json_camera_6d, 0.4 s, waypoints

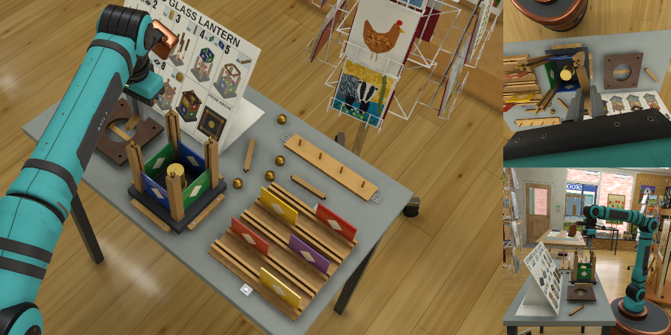R -235 -118 1184, -5 56 83, -86 -45 25, 13. Camera 1172, 4 -56 -83
{"arm": {"position": [-0.235, -0.118, 1.184], "rotation": [-0.509, 0.701, -0.499, -0.859, -0.447, 0.249], "gripper": 0.013}}

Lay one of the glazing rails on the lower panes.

{"arm": {"position": [-0.218, -0.094, 1.214], "rotation": [-0.638, 0.624, -0.451, -0.769, -0.547, 0.331], "gripper": 0.000}}
